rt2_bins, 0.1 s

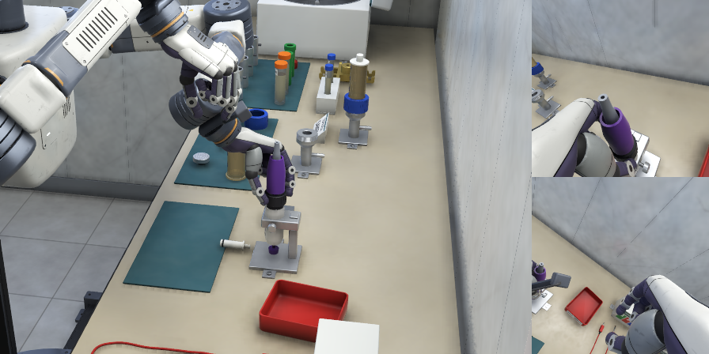R 471 -223 375, 0 0 -100, 100 0 0, 15, tips 15 26 124, 15 68 125, 6 44 74, -10 40 66, -22 39 59. L 548 -46 142, 31 -27 -91, -66 -75 0, 36, tips 15 -21 124, 24 -72 126, 6 -73 126, -10 -43 56, -22 -42 51. Camera 712 -1379 897, -12 87 -47, 99 15 2

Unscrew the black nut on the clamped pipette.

0 128 128 128 128 128 128 215 128 128 128 128 128 128 128 128 128 128 128 128 128 128 128 128 128 128 128 128 87 131 128 131 128 128 125 128 128 125 128 128 129 130 128 129 129
